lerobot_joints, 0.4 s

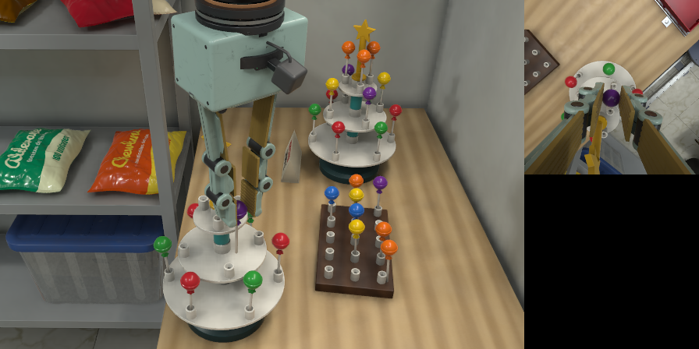R joints 37 36 110 3 34 -77, 604 -424 279, 1 3 -100, -59 80 2, 25. Torso joints 221. Base. Camera 63 -458 704, 82 1 -58, 1 -100 0
{"j1.pos": 37.3, "j2.pos": 36.4, "j3.pos": 110.4, "j4.pos": 3.3, "j5.pos": 33.7, "j6.pos": -76.5, "grip.pos": 14, "t1.pos": 221.0, "forward.pos": 0.0, "left.pos": 0.0, "turn_left.pos": 0.0}

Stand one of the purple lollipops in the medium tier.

{"j1.pos": 37.2, "j2.pos": 38.1, "j3.pos": 110.1, "j4.pos": 5.8, "j5.pos": 34.0, "j6.pos": -73.3, "grip.pos": 14, "t1.pos": 220.9, "forward.pos": -0.1, "left.pos": 0.2, "turn_left.pos": 0.0}
